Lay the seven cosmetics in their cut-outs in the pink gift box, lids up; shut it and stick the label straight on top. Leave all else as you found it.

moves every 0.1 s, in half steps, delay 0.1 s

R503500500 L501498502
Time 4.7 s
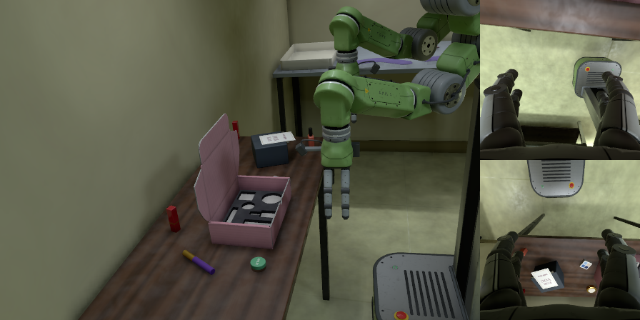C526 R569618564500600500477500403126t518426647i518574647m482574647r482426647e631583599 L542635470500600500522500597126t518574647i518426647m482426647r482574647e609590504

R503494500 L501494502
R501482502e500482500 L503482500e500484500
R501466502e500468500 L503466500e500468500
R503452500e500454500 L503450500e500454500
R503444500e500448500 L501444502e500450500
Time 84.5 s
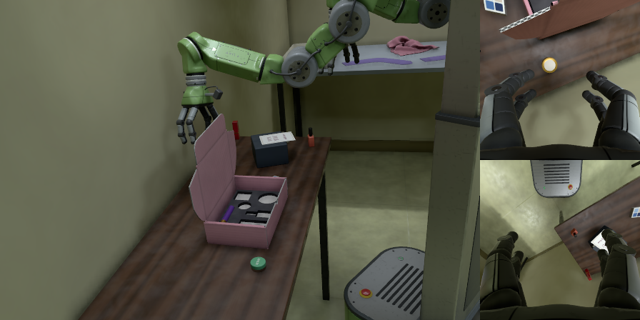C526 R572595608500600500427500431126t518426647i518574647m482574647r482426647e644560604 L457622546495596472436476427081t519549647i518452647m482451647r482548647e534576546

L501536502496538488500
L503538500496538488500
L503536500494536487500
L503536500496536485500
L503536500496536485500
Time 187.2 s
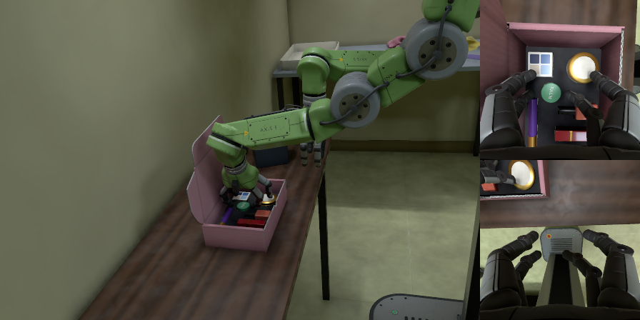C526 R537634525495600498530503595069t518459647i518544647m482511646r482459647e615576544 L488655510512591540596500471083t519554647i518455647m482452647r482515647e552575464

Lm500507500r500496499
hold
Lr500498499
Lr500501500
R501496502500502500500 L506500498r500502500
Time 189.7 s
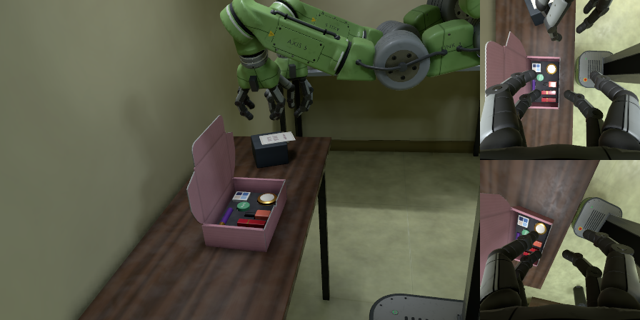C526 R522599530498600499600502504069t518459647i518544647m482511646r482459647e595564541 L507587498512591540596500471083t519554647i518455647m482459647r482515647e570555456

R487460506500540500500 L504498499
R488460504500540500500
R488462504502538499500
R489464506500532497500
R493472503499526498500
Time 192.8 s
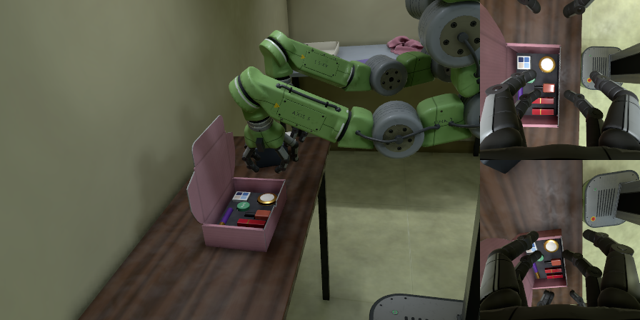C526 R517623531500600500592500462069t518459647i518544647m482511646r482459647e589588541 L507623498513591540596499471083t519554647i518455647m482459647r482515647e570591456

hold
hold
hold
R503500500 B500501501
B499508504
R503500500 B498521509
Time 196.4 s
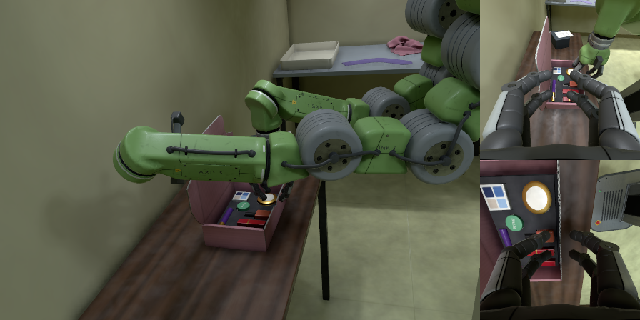C526 R506643495500600500595500470029t518478647i518523647m482523647r482477647e580599508 L465600468528543586595498470026t519521646i518480646m482481646r482519646e524573415

R504498502 L471498534520498496500
L485500523513500500500
L494500512506500501500i500499500
Le498516501
L503500500500498500500
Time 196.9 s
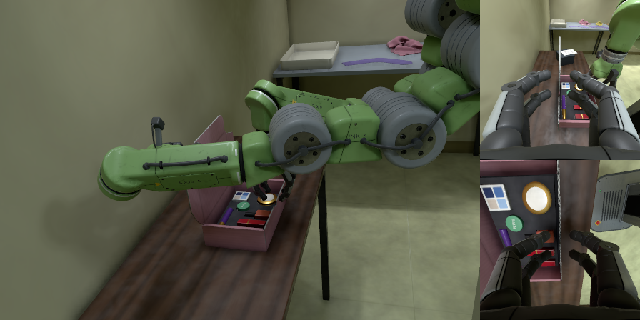C526 R506643495500600500595500470029t518478647i518523647m482523647r482477647e580599508 L458599474529531591595500470029t519522647i518478647m482478647r482522647e518572417

hold
hold
hold
hold
R503504500 L504500505
R503508500501500502500 L505502509
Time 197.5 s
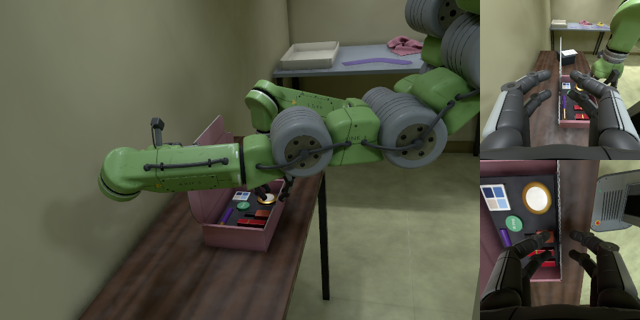C526 R506643495500600500595500470029t518478647i518523647m482523647r482477647e580599508 L458600474528531591596500471029t519522647i518478647m482478647r482522647e518573417

R503518497 L505504516
R503524497 L508508522
R503530500 L511510530
R501528502 L514510533
R503522503 L514508530
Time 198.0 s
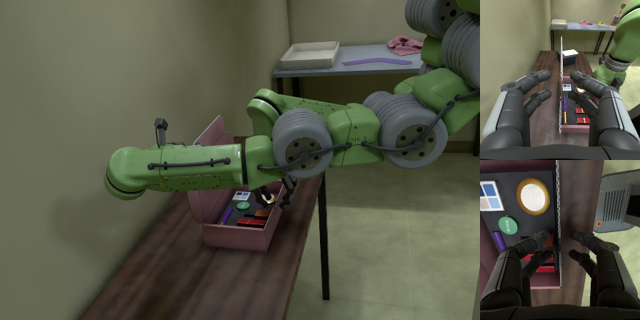C526 R506650495500600500595500470029t518478647i518523647m482523647r482477647e581603508 L460602480528531591596500470029t519522647i518478647m482478647r482522647e519576420

R503512500 L512506524
R503506500 L510502518
L507502512
hold
hold
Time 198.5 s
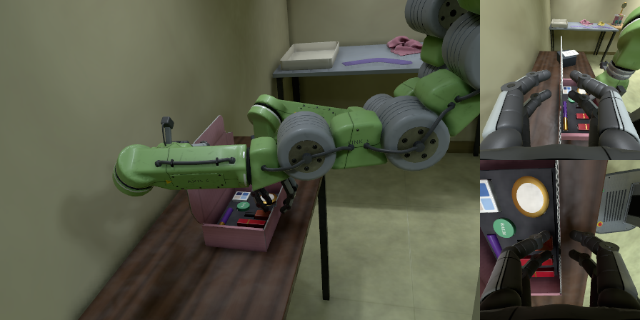C526 R506652495500600500595500470029t518478647i518523647m482523647r482477647e581604508 L461603485528531591596500471029t519522647i518478647m482478647r482522647e521577422

L503498500
hold
Rt500504500i500497500m500497500r500503500 Lt500496500i500503500m500503500r500497500
Rt500506500i500495500m500495500r500505500 Lt500493500i500505500m500505500r500495500
Rt500506500i500495500m500495500r500505500 Li500505500m500506500r500495500
Rt500506500i500495500m500495500r500505500 Lt500493500i500505500m500506500r500495500
Rt500506500i500495500m500495500r500505500 Lt500493500i500505500m500506500r500495500
Rt500506500i500495500m500495500r500505500 Lt500493500i500505500m500506500r500495500
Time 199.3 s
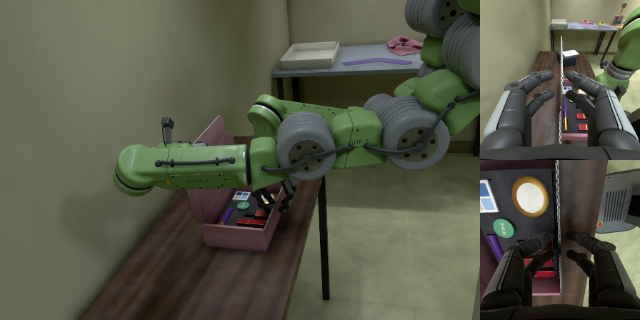C526 R506652495500600500595500470015t518486647i518517647m482517647r482483647e581604508 L461603485528531591596500471015t519514647i518483647m482484647r482517647e521577422

Rt500506500i500494500m500495500r500505500 Lt500493500i500505500m500506500r500495500
Rt500506500i500494500m500495500r500505500 Lt500493499i500505500m500506500r500495500
Rt500506500i500494500m500495500r500505500 Li500505500m500506500r500495500
Rt500500499i500494500m500495500r500505500 Lt500498500i500506500m500501500r500494500
R503498500i500494500m500494500r500505500 Lt500499499i500501499r500494499
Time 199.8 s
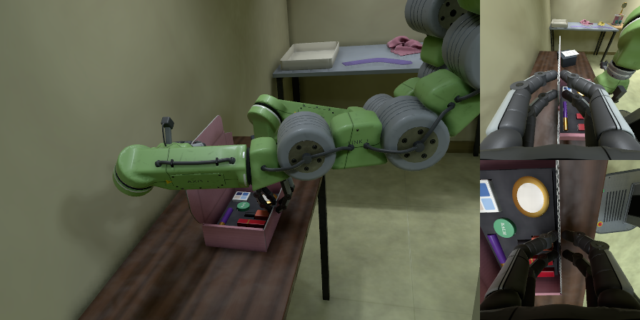C526 R506652495500600500595500470001t518493648i518509647m482510647r482490647e581604508 L461603485528531591596500471001t519506647i518489647m482491648r482510647e521577422

Rt500502499i500498499m500497500 Lt500494497i500507497m500509496r500494497
Rt500514495i500485492m500486493r500514493 Lt500483491i500522488m500524487r500480489
Rt500524488i500472482m500473483r500528482 Lt500475485i500535478m500536477r500469479
Rt500530481i500463473m500464473r500537473 Lt500472482i500538474m500539473r500465475
Rt500528482r500535475 Li500537475m500537474r500466476
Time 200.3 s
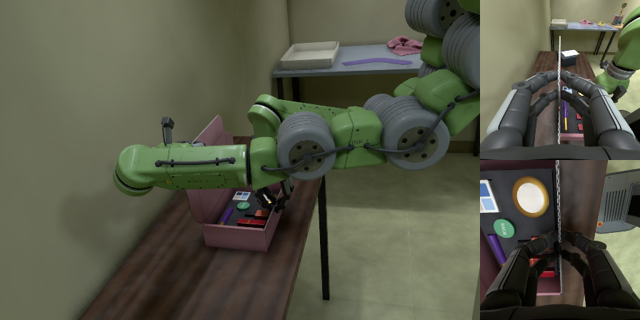C526 R506652495500600500595500470000t518494647i518507646m482507646r482494646e581604508 L461604485528531591596500471000t519504646i518492646m482493646r482506646e521577422

Rm500465475r500534476
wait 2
R503498500498500501500
hold
L506498501500500503500
L507498499502500506500
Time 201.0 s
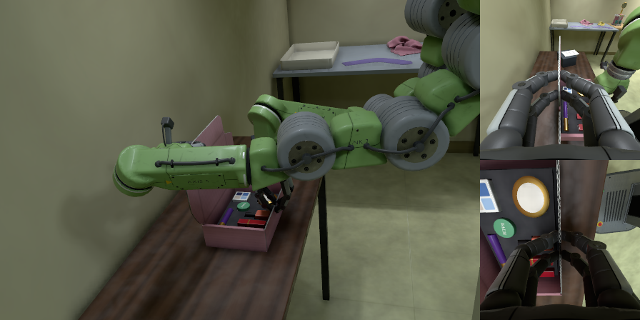C526 R506652495500600500596500471000t518494646i518507646m482507646r482494646e582604508 L461604485528531591596500471000t519504646i518492646m482494646r482506645e521578422

L509498498504500512500
L509498498506500521500
L513498497507500528500
L515500496511500532500
L516502497512502537500
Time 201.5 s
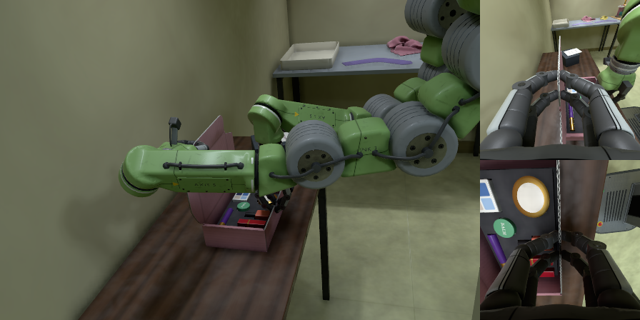C526 R506652495500600500596500471000t518494646i518507646m482507646r482494646e582604508 L463604484523531592594517471000t519504646i518492646m482494646r482506646e527585420

L515502496512502540500
L515504496512500540500
L515506496513500538500t499475483i500538474m500535476
L515508496513500538500
L513508497512502540500
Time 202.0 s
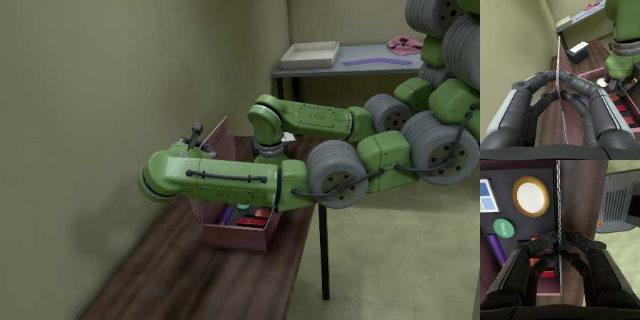C526 R506652495499600500596500471000t518494646i518507646m482506646r482494646e581604508 L466604483513527595583550475000t519503646i518491646m482495646r482508646e535595419

L513510497512502540500
L512510498513500541500
L510512497513500541500
L510514497512500540500
L509514498512500540500
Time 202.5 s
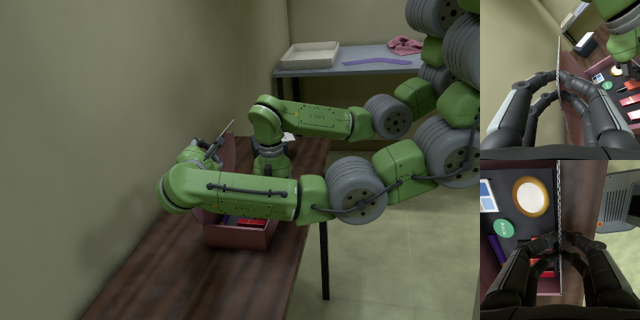C526 R506652495499600500596500471000t518494646i518507646m482506646r482494646e581604508 L468606483505519598561577481000t519503646i518491646m482495646r482507646e542602418

L509514498512500540500r500464475
L509516498512502540500
L509516498512502540500
L507516499512500540500
L504516499512500540500
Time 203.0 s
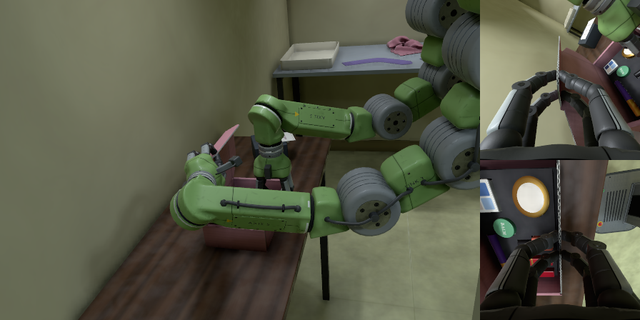C526 R506652495500600500596500471000t518494646i518507646m482506646r482494646e581604508 L470609482500510600531595490000t519503646i518491646m482495646r482507646e547608417

L504516499512500540500
L504518499512500540500
L503518500512500540500
L502516499510500538500
L500516500512500537500
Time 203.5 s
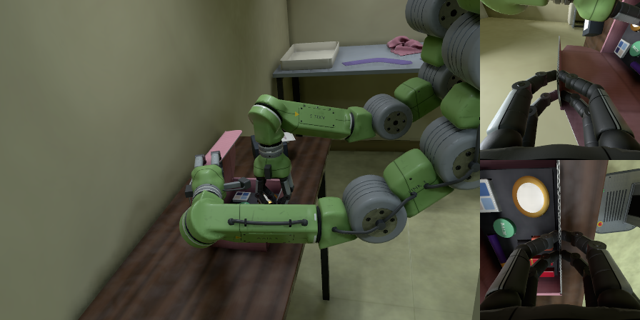C526 R506652495499600500596501471000t518494646i518507646m482506646r482494646e581604508 L470612482499499600496600501000t519503646i518491646m482495646r482507646e548611417

L500516500511500535500
L500514500508500529500
L500512500506500523500
L500510500505500516500
L503508500503500510500
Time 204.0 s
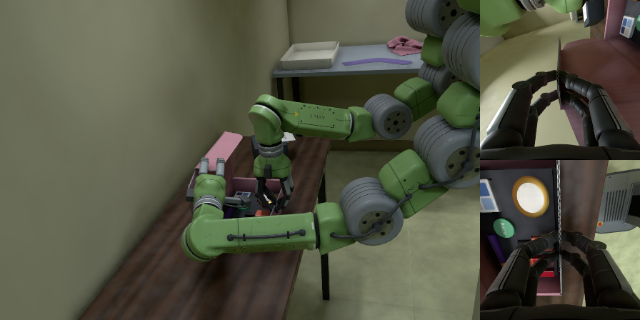C526 R506652495499600500596501471000t518494646i518507646m482506646r482494646e581604508 L470614482500490600470595509000t519503646i518491646m482494646r482507646e547611417

L503504500
L503504500498500501500
Lt500475484i500539473r500465476
hold
Rt500521488i500471482m500472482r500526483 Lt500481489i500531481m500528483r500472483
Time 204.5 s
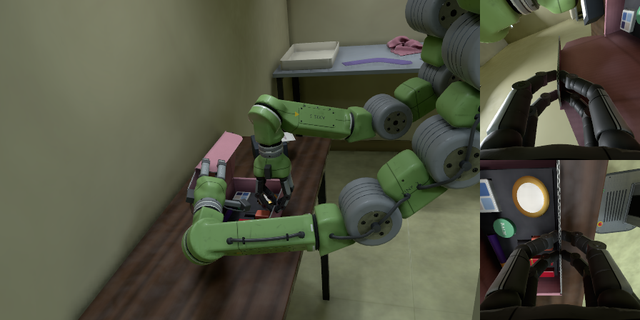C526 R506652495499600500596500471000t518494646i518507646m482507646r482494646e581604508 L470614482500489599467594510000t519503646i518491646m482494646r482507646e547611417

Rt500507496i500489495m500490495r500510495 L502502499499500496500t500493496i500512495m500510495r500490495
Rt500499500i500501500m500501500r500499500 L503500500497502493500t500501500i500500501m500499500r500501500
Rt500499500i500501500m500501500r500499500 L503496500496502485500t500501500i500499500
Rt500499500i500501500m500501500r500499500 L503492500492500478500t500502500i500499500m500499500r500502500
R501498502t500498500i500501500m500501500r500499500 L504488502490500469500t500502500i500499499m500499500r500502500
Rt500494499i500505499m500505499r500495499 L504486502488500466500t500507500i500497499m500495499r500505500
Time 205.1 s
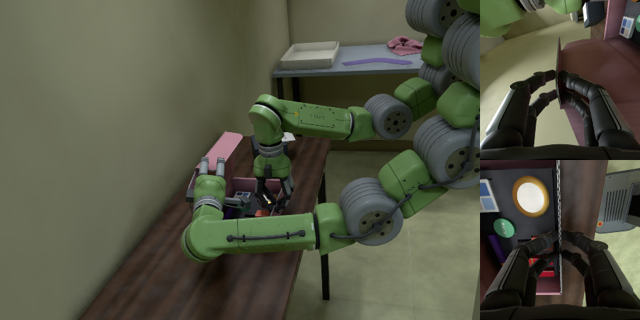C526 R506652494499600500596500471001t518492647i518509647m482509647r482491646e581604508 L470613482499493600478597507003t519505646i518486648m482491647r482509646e548611417

Rt500488499i500512499m500512499r500489500 L503482503488500463500t500512500i500491498m500488499r500511500
Rt500487500i500513500m500513500r500487501 L502480499488500463500t500515500i500487498m500486499r500513500
Rm500509501r500490501 L500480484491500466500i500488498m500490500r500509500
Rt500496500i500504500 L499480467491500474500i500491499
R502494499t500499500i500501500 L499482452490500485500i500499500
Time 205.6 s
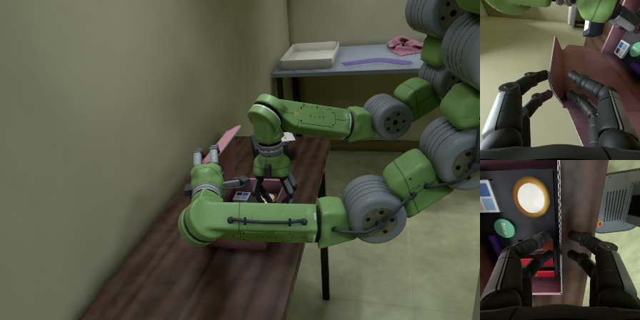C526 R506651495499600500596500470028t518478647i518522646m482522647r482479647e581604508 L470609480499503600509600497033t519521646i518473645m482478646r482522646e548609416

R502486499 L500482446490502498500i500504501
R503476500 L497482458489504514500i500507501
R502466506 L494480479484506528500
R501456533494500502500 L492480493482508535500
R498450564488500504500 L492480496482508535500
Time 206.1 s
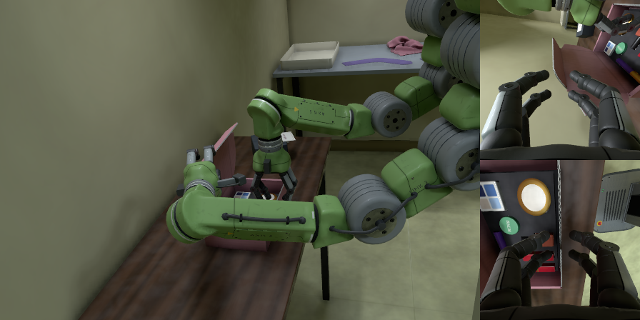C526 R506646495499600499596501471029t518477646i518522646m482522647r482478647e581601509 L468605470500514599501599486030t519522646i518477646m482478646r482522646e544606413

R495448592481500505500 L493482498482510535500
R494452603479500506500 L493484498482510535500
R493454609478500508500 L492486496482512535500
R493454609479498506500 L491488495484512534500
R491452610479500506500 L489490493484514534500
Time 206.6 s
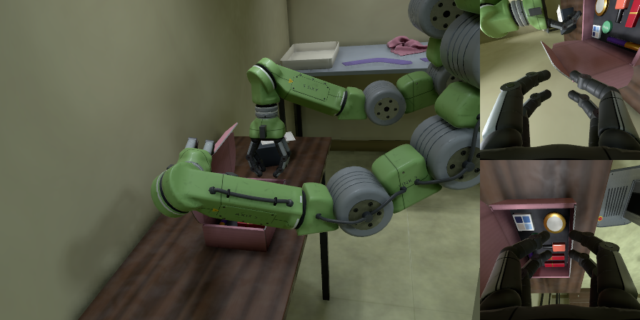C526 R504634519493598482596501470029t518477646i518522646m482522647r482478647e580595519 L466602468502530595468591472029t519522646i518478646m482478646r482522646e539601413

R493454609479500506500 L488494492484516534500
R493454609478500508500 L487494493482516532500
R493454609478500508500 L487496493482516532500
R493454609479500509500 L487496493484518531500
R487456601481500508500 L487498490484520531500
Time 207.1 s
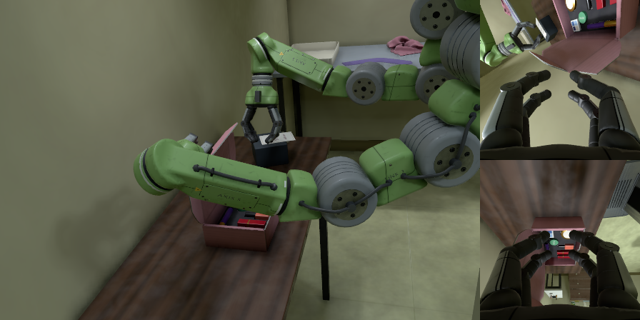C526 R501622547488592463596501471029t518477646i518522646m482522647r482478647e573585536 L462601466505544589440573467029t519522646i518478646m482478646r482522646e533595413

R461462566482500507500 L488500492484520531500
R434470523487500506500 L488502492484522531500
R428482484 L489504493486524530500
R437492461 L491504492484524528500
R457498460 L494506492486524527500
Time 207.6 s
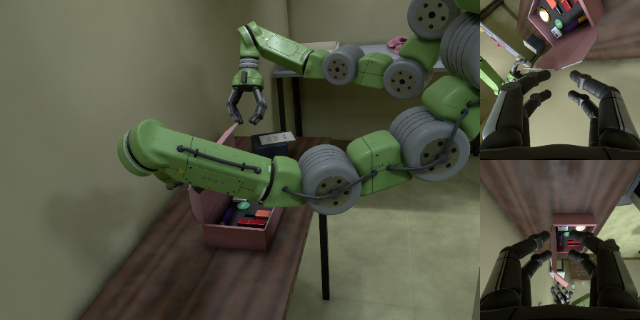C526 R488614556484586452596501471029t518477646i518522646m482522647r482478647e560578545 L458603465508558581417549473029t519522646i518478646m482478646r482522646e527590415

R474498472 L495508494486524527500
R490498488 L496510495486526527500
R499500496498500501500 L496510498486528527500
L497514500486528524500
L497514497486528524500
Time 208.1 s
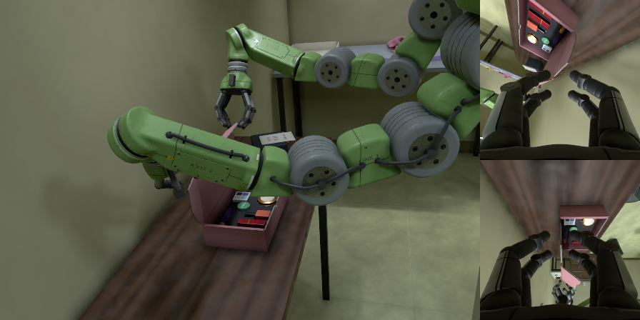C526 R483614551484586452596502471029t518477646i518522646m482522647r482478647e558579544 L456606463511569571404525490029t519522646i518478646m482478646r482522646e523586418

L497514497488530523500
L497516497486530521500
L499514498486530521500
L500514497488530520500
L500510497490528516500
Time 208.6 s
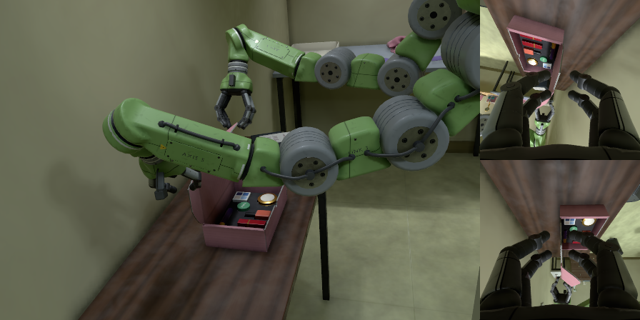C526 R483614551484586452596502471029t518477646i518522646m482522647r482478647e558579544 L455610462514579559401506515029t519522646i518478646m482478646r482522646e520584421

L500508497492522512500
L500506497495514509500
L502504499497510505500
hold
L504498499498502501500
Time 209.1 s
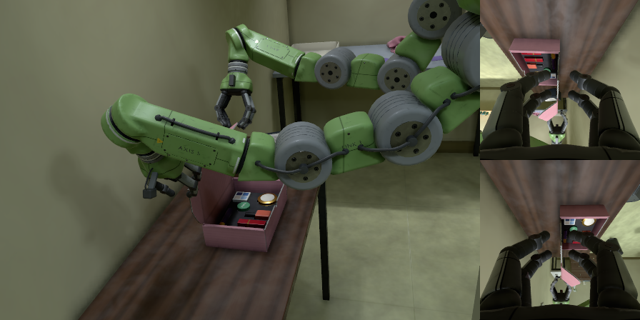C526 R483614551484586452596502471029t518477646i518522646m482522647r482478647e558579544 L454613462516584552405499530029t519522646i518478646m482478646r482522646e519582423

hold
hold
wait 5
R502498496 L505498496
hold
L505498496
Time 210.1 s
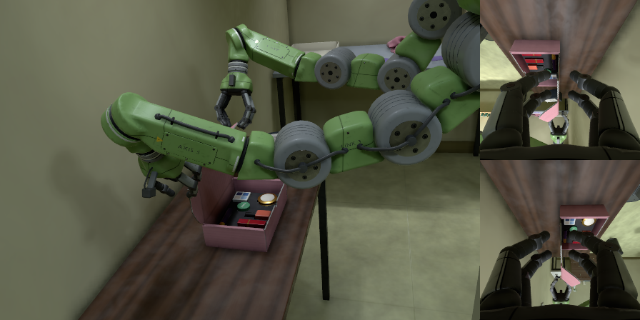C526 R483614551484586452596502471029t518477646i518522646m482522647r482478647e558579544 L455613462515584552405499530029t519522646i518478646m482478646r482522646e519582422

hold
hold
R503502497 L506500501
R501506494 L507504502500498500500
R500514490500502500500 L508510507
R497520484 L510516510501498502500
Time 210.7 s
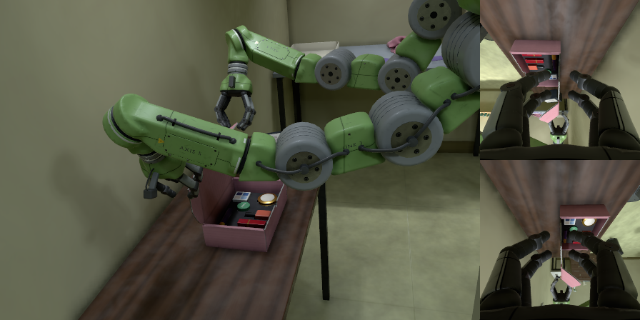C526 R482616550484586452596501470029t518477646i518522646m482522647r482478647e558581543 L455614463515584552404499529029t519522646i518478646m482478646r482522646e520584423

R496528480 L511524517
R495534475 L511530520
R496538473 L510530522
R497536474 L510530522
R497532477 L509526521
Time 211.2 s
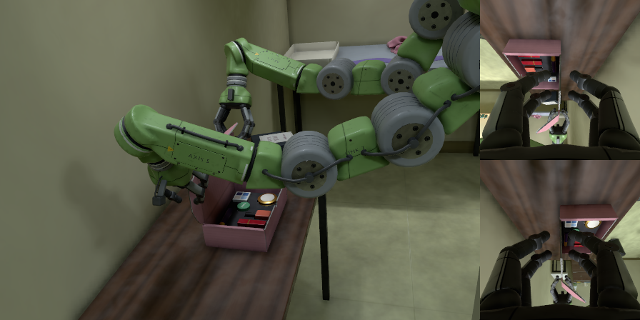C526 R481625544484586452595501470029t518477646i518522646m482522647r482478647e559587540 L457622468514584552404498529029t519522646i518478646m482478646r482522646e523589425

R498524481 L508520516
R499516486 L505512509
R501510492 L505508503
R502504496 L504502502
hold
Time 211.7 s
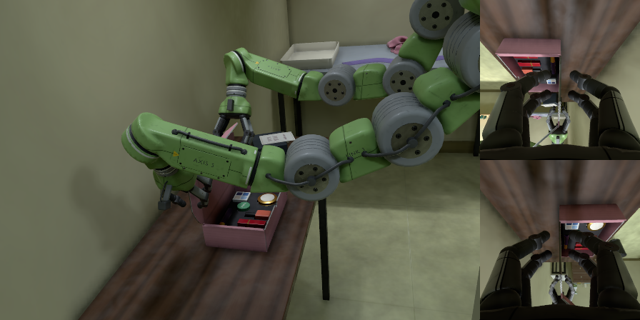C526 R480630542484586452595502470029t518477646i518522646m482522647r482478647e559590538 L458626471514584552404498529029t519522646i518478646m482478646r482522646e524591426

R503498497
hold
Rt500502500i500498500m500497500r500503500 Lt499498500i500502500m500502500r500498500
Rt500505500i500496500m500494500r500505500 Lt499496500i500504500m500504500r500496500
Ri500496500r500505500 Li500504500
Rt500505500i500496500m500494500r500505500 Lt500496500i500504500m500504500r500496500
Rt500505500i500496500m500494500r500505500 Lt500496500i500504500m500504500r500496500
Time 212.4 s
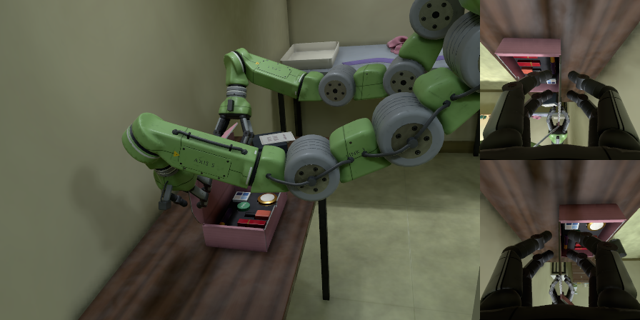C526 R480630541483586452595502470021t518482646i518519646m482517647r482482647e559590538 L458625471514584553404498529022t518519646i518481646m482481646r482519646e524591426

Rt500505500i500496500m500494500r500505500 Lt500496500i500504500m500504500
Rt500505500i500496500m500494500r500505500 Lt500496500i500504500m500504500r500496500
Rt500505500i500496500m500494500r500505500 Lt500496500i500504500m500504500r500496500
Rt500505500i500496500m500494500r500505500 Lt500496500i500504500m500504500
Rt500505500i500496500m500494500r500505500 Lt500496500i500504500m500504500r500496500
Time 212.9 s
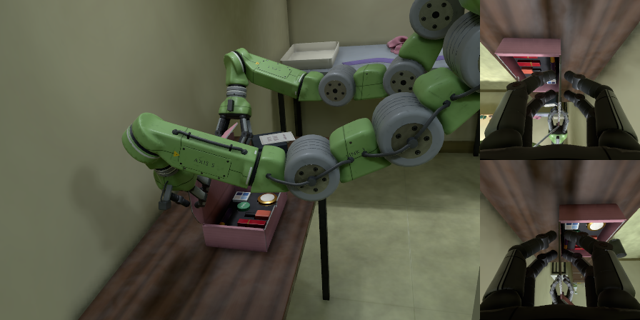C526 R480630541483586452595502470008t518489646i518513646m482509647r482489647e559590538 L458625471514584553404498529010t518512646i518486646m482487646r482514646e524591426

Rt500505500i500496500m500498499r500506500 Lt500496500i500504500m500504500r500496500
Rt500499500i500495500m500499499r500501499 Lt500496500i500504500m500504500r500496500
Rr500500499 Lt500496500i500505500m500504500r500496500
Rt500506497i500494497m500490496r500509496 Lt500501500i500505500m500504500r500496500
Rt500518492i500480489m500476487r500524488 Li500500499m500500501r500496500
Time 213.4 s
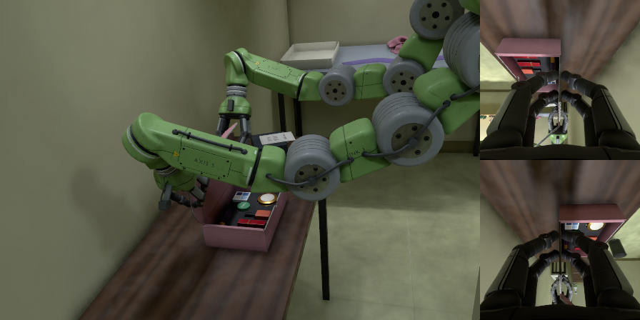C526 R480630541483586452595502470001t518491647i518508647m482508647r482491647e559590538 L458625471514584553404498529001t518508647i518491647m482491647r482509646e524591426

Rt500526485i500469479m500464476r500536477 Lt500494498i500508497m500507497r500493497
Rt500527484i500465475m500461472r500539473 Lt500483492i500522488m500522488r500479488
Rr500537474 Lt500475486i500534478m500534477r500467478
Rm500461472 Lt500474484i500537474m500537474r500465475
Lm500536475
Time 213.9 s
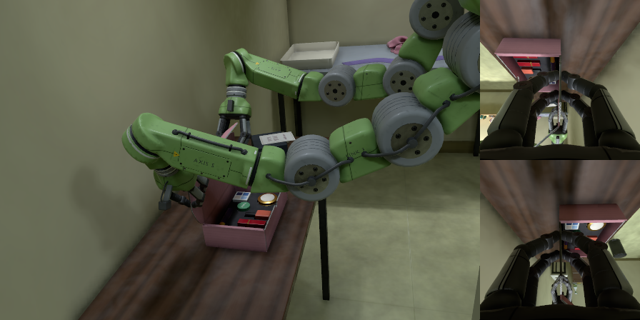C526 R480630541484586452595502470000t518495646i518507645m482506647r482494646e559590538 L458626471514584552404498529000t518506646i518494646m482494646r482506645e524591426

Lm500535475
Li500535475
Lr500466476
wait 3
L503496497500498500500
R504498499500504500500 L505496496500496500500
R504498499500508500500 L506498498500492500500
R509498498500514500500 L509498495500484500500
R510498497500522500500 L512496496503478500500
R513498494500530500500 L515498496503470500500
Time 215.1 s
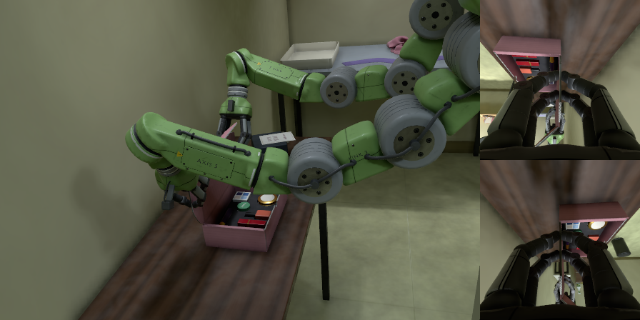C526 R481630541480586453593501463000t518495646i518507645m482506647r482494646e562593537 L459626471510584553402498521000t518506646i518494646m482494646r482506645e527595426

R515498493500536500500 L516498497500464500500
R515498493500540500500 L516498497500462500500
R514498491500540500500 L517498499502460499500
R512498490500540500500 L516498500502460499500
R512498490498540501500 L516498500502460499500t501474483i500535475m500535476r500467477
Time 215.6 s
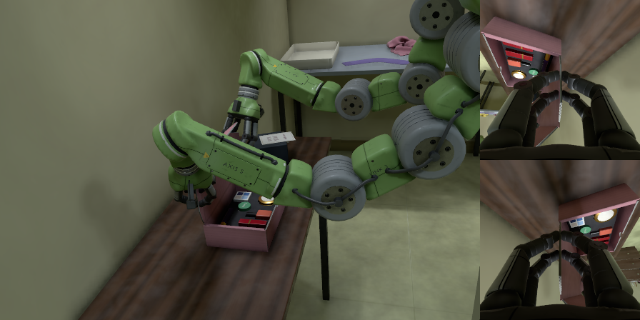C526 R483630540466586462576502435000t518495646i518507645m482507647r482494646e572602532 L462626470492584554401498489000t518506646i518494646m482494646r482506645e538605425

R513498487498542501500 L515498503503460500500
R513500487498542501500 L515498503503458500500
R510498487498540501500e531514475 L515498503502460499500
R510498487497540500500e517502486 L515498506502460499500e532524508
R507498487499542498500t500525484i500466477e525512477 L513498507501460502500e515514506
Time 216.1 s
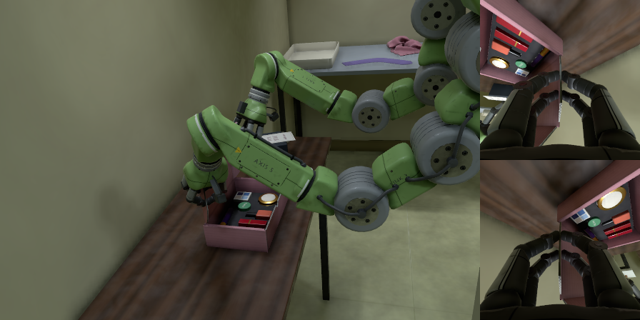C526 R485629537454585476549502413000t518495646i518507645m482507647r482494646e580607525 L465625471474583549411499455000t518506646i518494646m482494646r482506645e548611426

R507502487500542500500 L513500507501460502500
R506498485498540501500 L513498507501460502500
R506498485498540501500 L515498509503460500500
R506498485498542501500 L512498508502460499500
R503500485498542501500 L510498510503460500500
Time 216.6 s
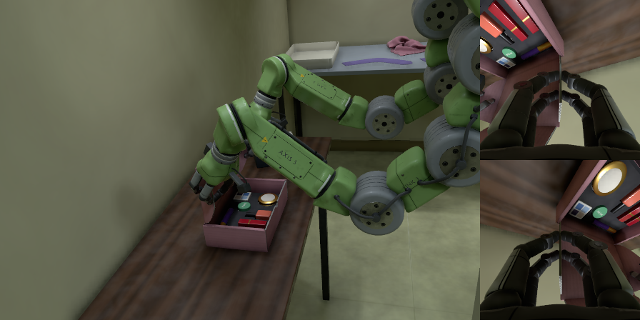C526 R486630534449585493515501401000t518495646i518507645m482507647r482494646e586611519 L467625473458583537432499427000t519506646i518494646m482494646r482506645e555615429

R503500485500540503500 L510500510503460503500
R505500483501540504500 L513500510503462503500
R505500483499540506500 L515500509504462505500
R506500485499538508500 L515500509505464509500
R509504485500530513500 L515504506506470511500
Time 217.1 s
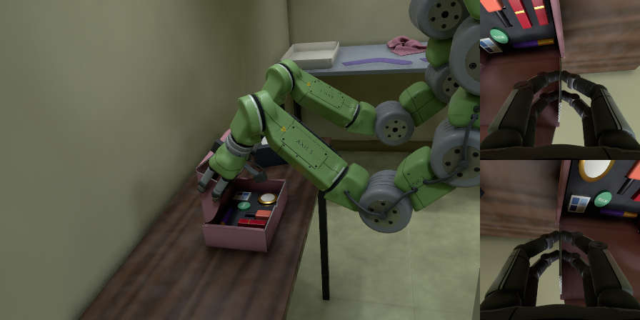C526 R487630531447584512479501402000t518495646i518507645m482507647r482495646e589613515 L469626475446581522461499408000t519506646i518494646m482493646r482506645e562617432

R511504488501524514500 L517504502507478512500
R508504491502516512500 L514504501506484511500
R506502495501510507500 L510502500503490507500
R503500497499506506500
L502500499501498502500
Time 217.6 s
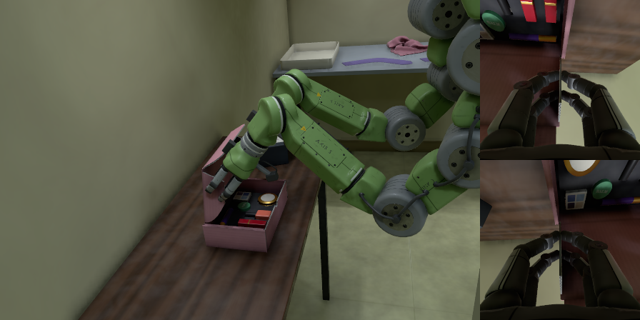C526 R488631529442579522464500407000t518495646i518507645m482507647r482495646e594616513 L472627476437576516475500403000t519506646i518494646m482493646r482506645e567620431

hold
R503498500500500500500
hold
Ri500466478m500460471 L502498499
Lt500474483i500536474r500468478
R504500499501500504500 L506500498501498504500
R509502498502500509500 L510502497503498510500
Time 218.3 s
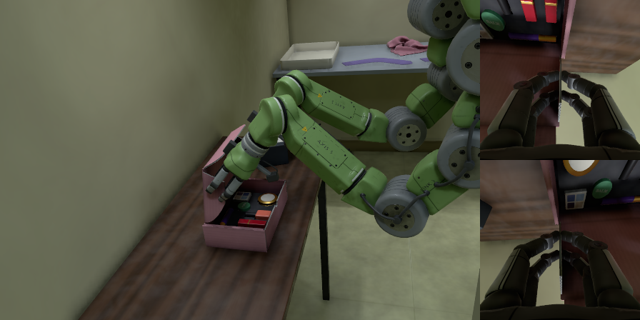C526 R488631529442578522464499407000t518495646i518507645m482507647r482495646e594616513 L472627476437576516475500403000t518506646i518494646m482493646r482506645e568620431

R515508496504502517500 L516508495507500518500
R519512495507502525500 L522514492509500524500
R523518494511502532500 L528520490510500531500
R525522493512500537500 L531524490512498537500
R525526493512500540500 L531528490512498540500
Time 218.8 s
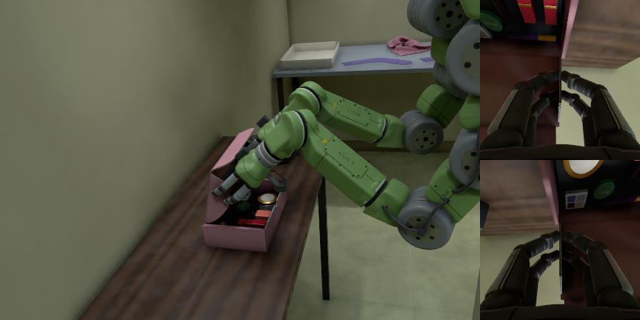C526 R492634528428564527464499407000t518495646i518507645m482507647r482495646e611621513 L476630475423561520475501403000t518506646i518494646m482493646r482506645e584626422

R523528494510500541500 L528530490512500540500
R519526495509502536500 L524530491512500537500
R515522496508500529500 L519526492511500530500
R510516497505500522500 L513520494508500522500
R506510498504500515500 L510514497506500513500
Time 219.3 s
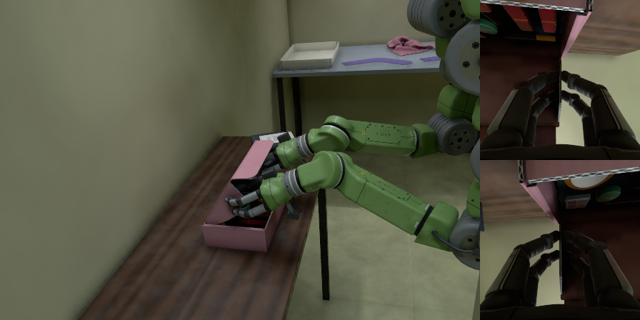C526 R496639526413538531465496406000t518495646i518507645m482507647r482495646e627623515 L482636473409534525475503403000t518506646i518494646m482493646r482506645e599628410

R504506499502500509500 L506506498503500507500
hold
L502500499
hold
hold
Ri500467478m500460469
